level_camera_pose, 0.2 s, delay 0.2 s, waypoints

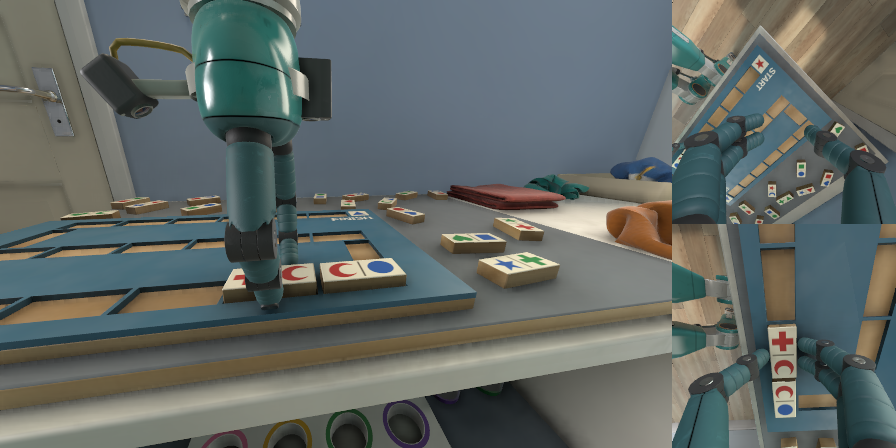R -48 80 151, 1 100 1, -17 -1 99, 31, tips 0 -25 145, 12 23 147, -12 23 147. L -367 -91 195, 0 100 0, -76 0 65, 44, tips 0 31 145, 12 -30 146, -12 -30 146. Base. Head 6 17. Camera 127, 0 30 96, 100 0 0
R488520288501600501483499599031t500500500i500500500m500500500 L408477299500600500424500565044t500500500i500500500m500500500 B500500500 E500500

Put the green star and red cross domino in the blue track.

R493514290501600501493499600045t500492501i500508500m500507500 Lt500501500i500500501m500500501 B499500500
